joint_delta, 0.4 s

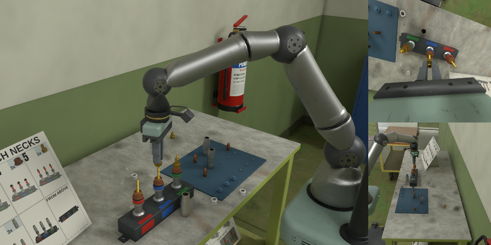R joints -28 29 24 83 -12 70 -148, 440 393 1016, 0 0 -100, -37 93 0, 10. Torso joints 462. Base. Camera -137 1035 1525, 55 -72 -42, -79 -61 2

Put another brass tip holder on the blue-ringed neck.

R500511499527493464507490 B500500500
